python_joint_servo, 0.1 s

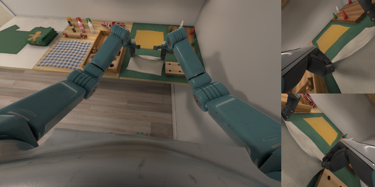R joints 60 2 -32 65 9 -74 28, 680 -92 63, 1 0 -100, 100 3 1, 0, tips 15 31 124, 21 45 124, 4 45 124. L joints 61 4 -31 62 15 -69 20, 691 114 56, 1 0 -100, -99 11 -1, 0, tips 16 -36 124, 21 -50 125, 4 -46 125. Torso joints 241. Base. Camera 158 6 515, 45 4 -89, 10 -100 0
right.servo_j([1.039, 0.031, -0.563, 1.142, 0.152, -1.287, 0.484])
right.gripper.move(0.000)
right.move_thumb(0.015, 0.031, 0.124)
right.move_index(0.021, 0.045, 0.124)
right.move_middle(0.004, 0.045, 0.124)
left.servo_j([1.059, 0.075, -0.540, 1.079, 0.254, -1.210, 0.345])
left.gripper.move(0.000)
left.move_thumb(0.016, -0.036, 0.124)
left.move_index(0.021, -0.050, 0.125)
left.move_middle(0.004, -0.046, 0.125)
torso.move(0.241)
base.move(0.000, 0.000, 0.000)

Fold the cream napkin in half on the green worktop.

right.servo_j([1.042, 0.031, -0.561, 1.145, 0.154, -1.294, 0.482])
right.move_thumb(0.015, 0.038, 0.122)
right.move_index(0.021, 0.041, 0.123)
right.move_middle(0.004, 0.044, 0.124)
left.servo_j([1.062, 0.076, -0.538, 1.085, 0.256, -1.219, 0.345])
left.move_thumb(0.015, -0.042, 0.122)
left.move_index(0.020, -0.045, 0.123)
left.move_middle(0.004, -0.043, 0.123)
